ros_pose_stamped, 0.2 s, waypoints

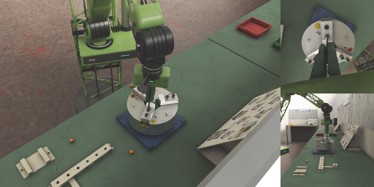R 828 95 190, 0 0 -100, -36 -93 0, 5. Base. Camera 1393 -103 838, -67 19 -72, 25 97 2
pose: {position: {x: 0.8276, y: 0.0949, z: 0.1903}, orientation: {x: 0.983, y: -0.185, z: 0.000, w: 0.002}}
gripper: {position: 0.0054}
base: {forward: 0.0000, left: 0.0000, turn_left: 0.000}

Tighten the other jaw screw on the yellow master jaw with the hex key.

pose: {position: {x: 0.8288, y: 0.0966, z: 0.1903}, orientation: {x: 0.934, y: -0.357, z: -0.001, w: -0.002}}
gripper: {position: 0.0000}
base: {forward: 0.0000, left: -0.0001, turn_left: 0.000}
